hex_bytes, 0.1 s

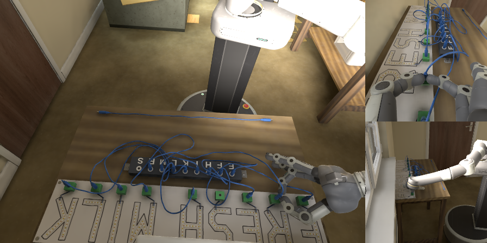R 283 595 170, -79 61 4, 6 2 100, 3, tips 0 -15 158, 30 107 170, 0 11 161, -30 106 171. Base. Camera 645, 1 82 58, 100 -2 0

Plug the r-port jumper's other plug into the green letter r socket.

8207FD803800800800E7880080080080083A7D180080F8038008267E0800800800
